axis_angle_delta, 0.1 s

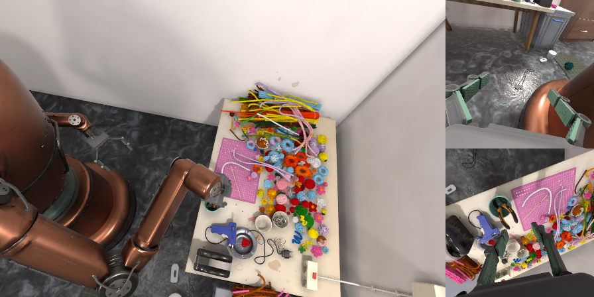R 615 -442 589, 30 -6 -95, 73 65 19, 62. L 314 41 324, 25 -80 -54, -96 -27 -4, 138. Camera 454 -578 1437, 28 32 -91, 83 -56 6

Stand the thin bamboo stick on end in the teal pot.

right position: 3.0 -0.9 -0.3; rotation: 0.71 0.29 -0.64 11.7; gripper: 2.2
left position: 0.0 0.0 0.0
